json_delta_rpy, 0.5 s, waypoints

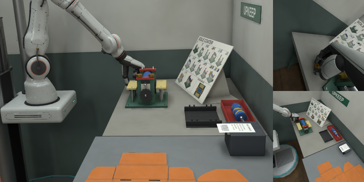R 491 246 22, 0 0 -100, 78 62 0, 17, tips 21 48 176, 33 86 177, 9 86 177, -14 61 80, -31 59 73. Base. Camera 669 -1569 532, -9 96 -28, 100 8 -5

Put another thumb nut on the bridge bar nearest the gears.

{"arm": {"position": {"x": 1.5, "y": -2.2, "z": 38.3}, "rotation": {"roll": 0.0, "pitch": 0.3, "yaw": 7.6}, "grip": 0.02, "thumb": {"thumb_x": 0.7, "thumb_y": 6.8, "thumb_z": -1.7}, "index": {"index_x": -0.7, "index_y": -3.4, "index_z": -1.1}, "middle": {"middle_x": -0.1, "middle_y": -3.6, "middle_z": -1.1}, "ring": {"ring_x": -0.1, "ring_y": 1.0, "ring_z": -0.5}, "little": {"little_x": 0.6, "little_y": 0.0, "little_z": -0.1}}, "base": {"forward": -0.1, "left": 0.0, "turn_left": 0.0}}
